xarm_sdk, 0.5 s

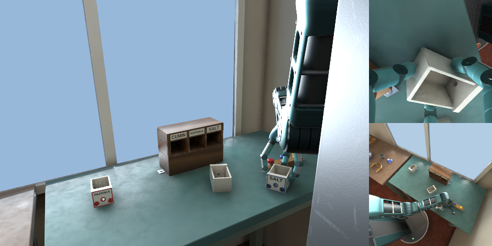R 440 -121 33, -20 15 -97, -78 58 24, 55, tips 0 -30 150, 34 20 156, -33 19 155. Base. Camera -251 217 430, 95 -6 -30, -7 -100 -4
arm.set_servo_cartesian([439.8, -120.6, 33.1, 165.9, -0.1, -126.8])
arm.set_gripper_position(315)
arm.move_thumb(0.0, -29.8, 150.5)
arm.move_index(33.9, 19.6, 155.5)
arm.move_middle(-33.0, 19.1, 155.2)
base.move(0.0, 0.0, 0.0)

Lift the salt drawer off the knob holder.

arm.set_servo_cartesian([440.4, -120.5, 40.6, 166.0, 0.0, -126.8])
arm.set_gripper_position(341)
arm.move_thumb(0.0, -32.7, 151.0)
arm.move_index(36.3, 21.1, 155.6)
arm.move_middle(-35.3, 20.5, 155.5)
